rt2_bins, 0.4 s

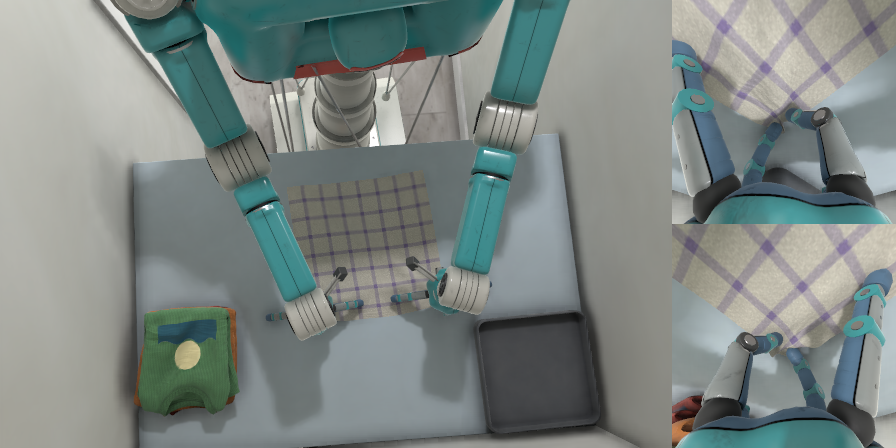R 504 -146 812, 0 -1 -100, 100 0 0, 11, tips 0 -11 123, 92 0 112, 0 13 123, -92 0 112. L 508 113 812, 0 1 -100, -100 1 0, 11, tips 0 12 122, 96 0 109, 0 -13 122, -96 0 108. Base. Camera 482 -100 1932, -13 2 -99, 16 99 0

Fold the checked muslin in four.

0 125 128 128 128 128 128 255 128 132 128 128 128 128 128 124 128 128 128 128 125 128 127 128 128 128 255 128 123 128 128 128 128 128 132 127 128 128 128 128 128 128
